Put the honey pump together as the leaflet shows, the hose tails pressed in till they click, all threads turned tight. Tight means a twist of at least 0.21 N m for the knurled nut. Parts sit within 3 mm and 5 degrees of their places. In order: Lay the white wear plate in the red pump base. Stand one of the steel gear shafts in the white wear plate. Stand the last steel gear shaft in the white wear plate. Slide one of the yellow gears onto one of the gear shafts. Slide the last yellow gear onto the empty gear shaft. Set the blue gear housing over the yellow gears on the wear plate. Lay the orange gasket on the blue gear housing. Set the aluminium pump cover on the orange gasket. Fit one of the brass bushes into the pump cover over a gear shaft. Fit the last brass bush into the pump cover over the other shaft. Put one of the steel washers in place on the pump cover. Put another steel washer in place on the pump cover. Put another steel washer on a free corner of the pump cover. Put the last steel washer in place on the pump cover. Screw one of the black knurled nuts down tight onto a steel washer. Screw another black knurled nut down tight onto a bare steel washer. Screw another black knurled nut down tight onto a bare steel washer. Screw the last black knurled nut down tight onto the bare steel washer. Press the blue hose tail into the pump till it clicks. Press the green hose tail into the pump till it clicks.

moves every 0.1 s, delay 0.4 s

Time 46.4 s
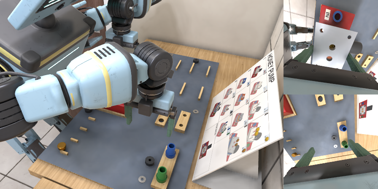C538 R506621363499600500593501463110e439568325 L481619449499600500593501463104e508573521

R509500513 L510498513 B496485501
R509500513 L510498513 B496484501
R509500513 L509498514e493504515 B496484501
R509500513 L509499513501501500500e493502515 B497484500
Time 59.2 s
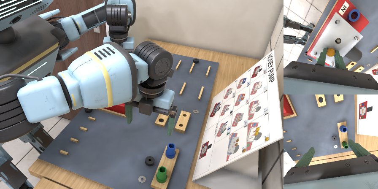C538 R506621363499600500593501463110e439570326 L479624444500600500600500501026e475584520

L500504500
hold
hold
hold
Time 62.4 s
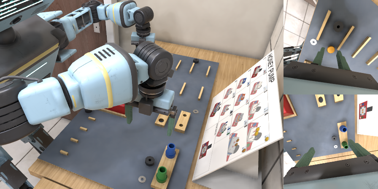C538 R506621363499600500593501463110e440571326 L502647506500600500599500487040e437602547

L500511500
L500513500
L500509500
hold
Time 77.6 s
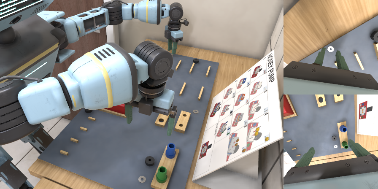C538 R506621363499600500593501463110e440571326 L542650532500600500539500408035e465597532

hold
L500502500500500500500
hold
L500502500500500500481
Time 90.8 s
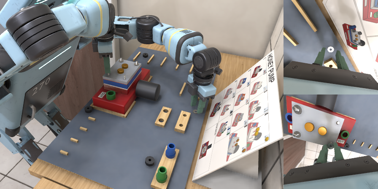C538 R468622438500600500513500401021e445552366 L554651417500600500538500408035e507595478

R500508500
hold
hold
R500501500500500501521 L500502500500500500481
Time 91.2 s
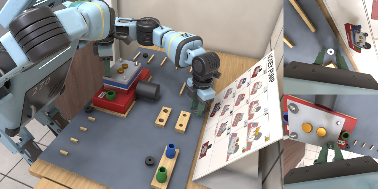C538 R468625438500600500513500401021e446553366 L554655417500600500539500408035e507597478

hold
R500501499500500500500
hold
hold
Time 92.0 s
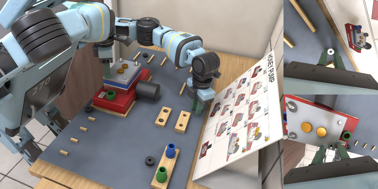C538 R468626439500600501513501401042e447554366 L554655417500600500539500408021e507597478

R506481488500488500500e495496489
R513488474500478500500 L500501500
R518496463500472500500 L500493499
R520503459500469500500 L500484500
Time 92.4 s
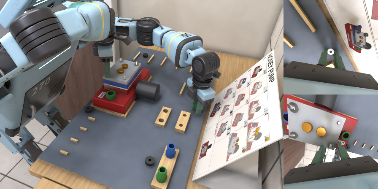C538 R468624438500600500515501401042e446553366 L554655417500600500539500408021e507597478

R520507459500467500500 L490476502
R520510459500467500500 L478473505e503483522
R520511459499467500500 L468473508e503482529
R520512459499467499500 L460475509500500501500e502485530
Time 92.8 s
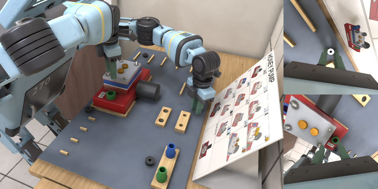C538 R474620426500600501547501412042e445555357 L554653416500600500539500408021e507597478

R520513459500466499500 L456475510e501487528
R520514459500466500500 L454477510e499487527
R520514460500467500500 L454478510e498486523
R520514460499467500500 L454479510
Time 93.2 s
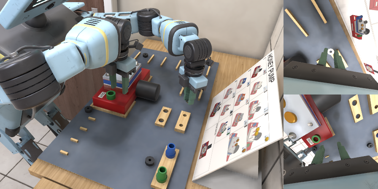C538 R483624408499600500584501445042e444565343 L543641419501600500539500408021e508591486

R519516460499467500500 L453480510
R519516460500466500500e493514486 L453481510
R519517460500466499500 L453482510e496486510
R519517461500467499500 L452483511e496486509
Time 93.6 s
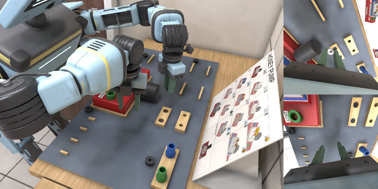C538 R491630390499600501600501493042e442574332 L524632423501600500539499408021e508584498

R519519463500467500500 L452484510e496487506
R518521463500467500500 L453489510e496488502
R514520471499473500500 L464496508
R510516480499480499500 L476503505
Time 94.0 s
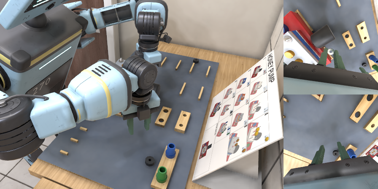C538 R500637372500600500591500542042e439581326 L503623428500600500539500408021e506580504

R505511490500488499500 L488506503
hold
R501500500500499500500
hold
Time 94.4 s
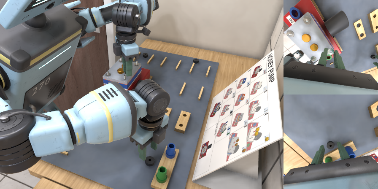C538 R507646358499600500565500576042e438588323 L486620432500600500539500408021e505575506

hold
R500504501 L499502499
R500509501 L499504498
R500513500 L500506499
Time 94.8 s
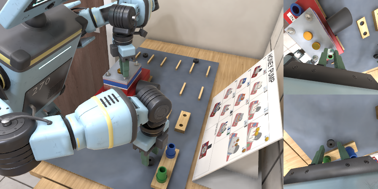C538 R508648357500600500559500581042e438590323 L484621432500600500539500408021e505575506

R500514500 L500507500
R500510500 L500510500
L500511499
L499507500
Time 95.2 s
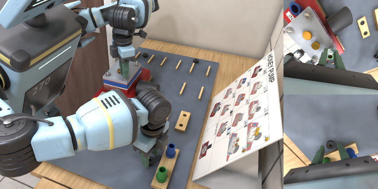C538 R508650357500600500559500581042e439591323 L484622432500600500539500408021e505576505

L499503500
hold
hold
R500500500500500500480 L500501500500500500521
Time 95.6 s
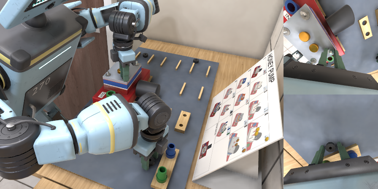C538 R508654357499600500559500581042e439593323 L484626432500600500539500408021e506578505

hold
hold
hold
hold
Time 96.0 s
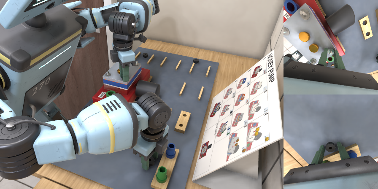C538 R508654357499600500559500581042e439593323 L484626432500600500539500408021e506578505

R500500500500500500492
hold
R500499500 L499500500
R500494500 L500494501
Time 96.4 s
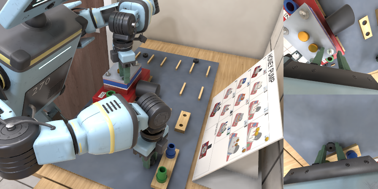C538 R508654357499600500559500581029e439593323 L484626432500600500539500408042e506578505

R500484501499499500500 L500485501500499500500
R498477507499495500500 L507483507500491500500
R494476519500488500500 L519489517500478500500e495494522
R491478529500484500500 L529496526500469500500e493496532
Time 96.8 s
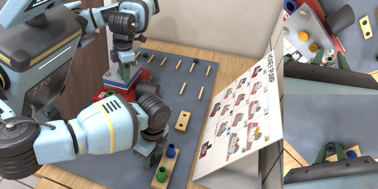C538 R508653357499600500559500581029e439593323 L484626432500600500539500408042e506578505

R490479534500482500500 L533500530500465500500
R489481535500482501500 L534503531500463500500
R489482536500482501500 L534505531500462500500
R489483537500482500500 L533506531500462500500
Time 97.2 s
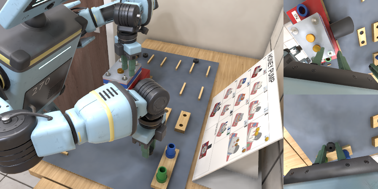C538 R506644362500600500549500587029e439589324 L489621437500600500558500419042e504575510

R489483536500482500500 L533506531501463500500e490504526
R489483536501482501500 L533507530501463500500
R488485537501482501500 L533506530500463499500
R489485537500481500500e509488519 L534508531500463499500
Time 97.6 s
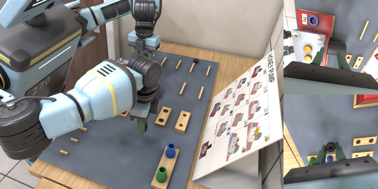C538 R501636378499600499523501597029e442584328 L504622450499600500593500463042e501578525

R489485537500482500500 L533508531500463500500
R488486538500482500500 L533508530500463500500
R488487537500482500500 L533509529500463500500e494504511
R489487537500482500500 L533510530500463500500e494502510
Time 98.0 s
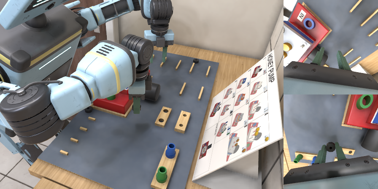C538 R496629394499600500495500600029e446581335 L518625464500600500598500519042e497580536

R489488538501482500500 L533509530500463499500
R488490539501482500500 L533510530501463499500
R488492538500482500500 L532511530500463500500
R491496532500485500500 L532511530500463500500
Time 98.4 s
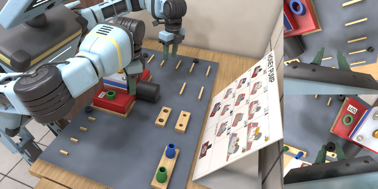C538 R491622410500600499468500595029e450576345 L533629477499600499572501569042e494584542

R494503522500489500500 L532512529500463500500
R496506511500494500500 L533513528501464500500e503501494
R498504504 L532514528501464499500
L531514528500463499500
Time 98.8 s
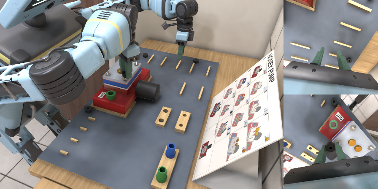C538 R486618427500600500443500582029e454573356 L547633490499600499523501597042e493586544

L530517528500463500500
L525519523500468500500
L517518515501476499500
L509513507501485499500
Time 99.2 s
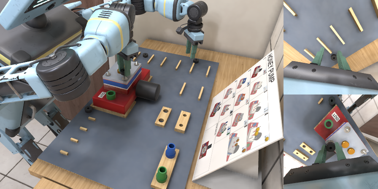C538 R484620432500600500437500578029e456575361 L562639503499600500468500595042e495587542

R500500500500499500500 L504506502
hold
hold
R500502499
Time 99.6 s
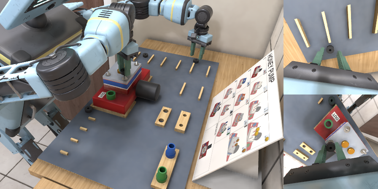C538 R485620432500600500437500578029e455575361 L571647512499600500431500572042e498591537

R500504499
R500506500
R500506500
R500507500
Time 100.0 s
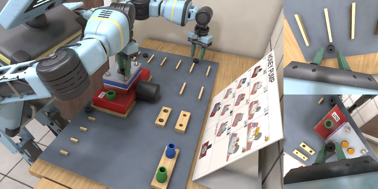C538 R485620432500600500437500577029e456575361 L572648512500600500429500570042e499592536

R500509500500500501500
hold
hold
hold
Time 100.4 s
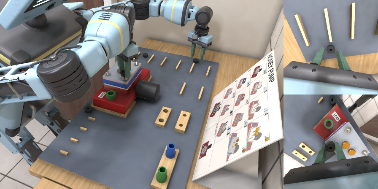C538 R485622432500600500437500577029e456576361 L572648512500600500429500570042e499592536

R500501499500509500500e498495498
R500501499500519500500
R500501499500535500500
R500501499500549500500
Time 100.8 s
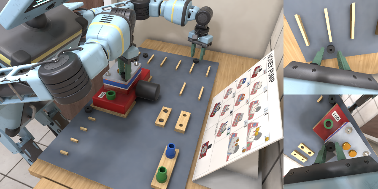C538 R485624432499600500437500577029e456577361 L572648512500600500429500570042e499592536

R500501499500555500500
R500501499500556500500e495487499
R500501500500555500500
R500501500500555500500
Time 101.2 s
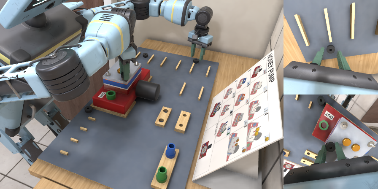C538 R485624432499600500471500596029e455575361 L572648512500600500429500570042e499591536

R500501500500556500500
R500501500500556500500e494485502
R500501500500555500500
R500501500500555500500
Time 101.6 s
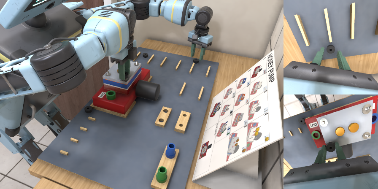C538 R485624432499600500551500586029e454570361 L572648512500600500429500570042e499591536

R500500500500556500500e493484506
R500500500500556500500 L500500500
R500500500500555500500
R500500500500555501500e492483508
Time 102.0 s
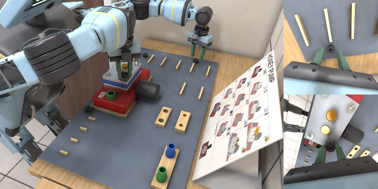C538 R485624432500600500598500520029e452564362 L572648512500600500429500570042e499591536

R500500500500555501500
R500500500500556501500
R500500500500556500500
R500500500500555501500e489483512
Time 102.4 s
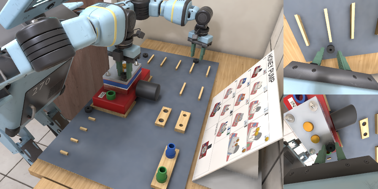C538 R485624432500600500580500440029e449558364 L572648512500600500429500570042e499592536

R500500500500553501500
R500500500500551500500e495493506
R500500500500550500500e500500500
R500500500500550500500e500500500
